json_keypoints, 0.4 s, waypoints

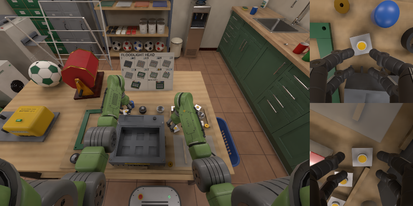R 489 -135 65, 0 0 -100, -44 90 0, 52, tips 18 -34 147, 18 34 147, -18 34 147, -18 -34 147. L 601 206 77, 0 0 -100, 6 -100 0, 24, tips 18 20 147, 18 -20 147, -18 -20 147, -18 20 147. Base. Head 0 52. Camera 110 0 780, 62 0 -79, 0 -100 0
{"right": {"points": [488.6, -135.6, 185.2, 504.6, -167.4, 65.0, 473.1, -102.7, 65.3], "thumb": [18.4, -34.5, 146.8], "index": [18.4, 33.6, 146.7], "middle": [-18.4, 33.6, 146.7], "ring": [-18.4, -33.6, 146.7]}, "left": {"points": [601.0, 205.9, 196.5, 602.1, 184.0, 76.5, 599.5, 227.7, 76.5], "thumb": [18.4, 20.1, 146.7], "index": [18.4, -19.7, 146.6], "middle": [-18.4, -19.7, 146.6], "ring": [-18.4, 19.7, 146.6]}, "base": [0.0, 0.0, 0.000], "head": [0.002, 0.901]}

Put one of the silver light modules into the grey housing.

{"right": {"points": [487.3, -133.7, 168.4, 502.9, -165.7, 48.2, 472.0, -100.6, 48.5], "thumb": [18.4, -33.9, 146.3], "index": [18.4, 34.0, 147.1], "middle": [-18.4, 34.0, 147.1], "ring": [-18.4, -33.8, 147.1]}, "left": {"points": [600.1, 205.2, 218.3, 601.9, 183.1, 98.3, 597.7, 227.1, 98.3], "thumb": [18.4, 20.3, 146.9], "index": [18.4, -20.1, 146.7], "middle": [-18.4, -20.1, 146.7], "ring": [-18.4, 20.1, 146.7]}, "base": [-0.1, 0.0, 0.000]}
